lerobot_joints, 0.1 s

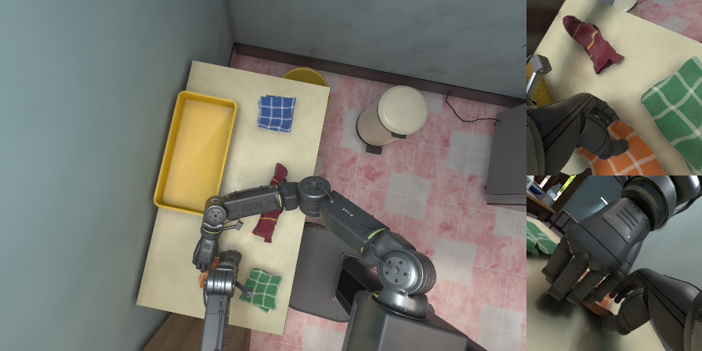R joints 41 26 -43 73 107 -66 -76, 531 -39 27, 0 50 -87, 0 87 50, 29, tips 13 18 104, 18 60 105, 4 60 105, -11 60 103, -24 60 92. L joints 93 5 -115 86 97 -59 -12, 452 -39 27, 0 50 -86, 0 86 50, 29, tips 13 -18 104, 18 -61 105, 3 -60 105, -10 -60 102, -23 -61 92. Torso joints 662. Base. Camera 418 -282 995, 2 -7 -100, -96 -27 0
{"right_j1.pos": 41.2, "right_j2.pos": 25.9, "right_j3.pos": -43.3, "right_j4.pos": 72.9, "right_j5.pos": 107.1, "right_j6.pos": -66.3, "right_j7.pos": -76.2, "right_grip.pos": 36, "right_thumb_x.pos": 12.8, "right_thumb_y.pos": 18.5, "right_thumb_z.pos": 104.4, "right_index_x.pos": 17.5, "right_index_y.pos": 60.2, "right_index_z.pos": 105.1, "right_middle_x.pos": 3.6, "right_middle_y.pos": 59.7, "right_middle_z.pos": 105.3, "right_ring_x.pos": -10.6, "right_ring_y.pos": 59.6, "right_ring_z.pos": 102.6, "right_little_x.pos": -23.8, "right_little_y.pos": 60.4, "right_little_z.pos": 91.8, "left_j1.pos": 93.5, "left_j2.pos": 5.3, "left_j3.pos": -115.1, "left_j4.pos": 85.5, "left_j5.pos": 97.4, "left_j6.pos": -58.8, "left_j7.pos": -12.4, "left_grip.pos": 36, "left_thumb_x.pos": 12.8, "left_thumb_y.pos": -18.3, "left_thumb_z.pos": 104.5, "left_index_x.pos": 17.6, "left_index_y.pos": -60.6, "left_index_z.pos": 105.1, "left_middle_x.pos": 2.9, "left_middle_y.pos": -60.0, "left_middle_z.pos": 105.2, "left_ring_x.pos": -10.4, "left_ring_y.pos": -59.7, "left_ring_z.pos": 102.5, "left_little_x.pos": -23.4, "left_little_y.pos": -60.8, "left_little_z.pos": 92.0, "t1.pos": 661.7, "forward.pos": 0.0, "left.pos": 0.0, "turn_left.pos": 0.0}

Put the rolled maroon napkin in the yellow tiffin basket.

{"right_j1.pos": 41.2, "right_j2.pos": 26.4, "right_j3.pos": -43.2, "right_j4.pos": 73.4, "right_j5.pos": 107.2, "right_j6.pos": -66.5, "right_j7.pos": -75.9, "right_grip.pos": 36, "right_thumb_x.pos": 12.6, "right_thumb_y.pos": 18.5, "right_thumb_z.pos": 104.4, "right_index_x.pos": 17.6, "right_index_y.pos": 60.4, "right_index_z.pos": 104.8, "right_middle_x.pos": 3.6, "right_middle_y.pos": 60.7, "right_middle_z.pos": 105.7, "right_ring_x.pos": -10.2, "right_ring_y.pos": 59.5, "right_ring_z.pos": 103.0, "right_little_x.pos": -23.3, "right_little_y.pos": 61.3, "right_little_z.pos": 92.1, "left_j1.pos": 93.7, "left_j2.pos": 5.1, "left_j3.pos": -114.9, "left_j4.pos": 85.5, "left_j5.pos": 97.5, "left_j6.pos": -59.1, "left_j7.pos": -12.2, "left_grip.pos": 35, "left_thumb_x.pos": 12.8, "left_thumb_y.pos": -19.3, "left_thumb_z.pos": 104.5, "left_index_x.pos": 17.6, "left_index_y.pos": -59.6, "left_index_z.pos": 105.1, "left_middle_x.pos": 3.0, "left_middle_y.pos": -60.0, "left_middle_z.pos": 105.2, "left_ring_x.pos": -10.3, "left_ring_y.pos": -60.2, "left_ring_z.pos": 102.5, "left_little_x.pos": -23.6, "left_little_y.pos": -60.6, "left_little_z.pos": 92.1, "t1.pos": 661.7, "forward.pos": 0.1, "left.pos": -0.2, "turn_left.pos": 0.0}
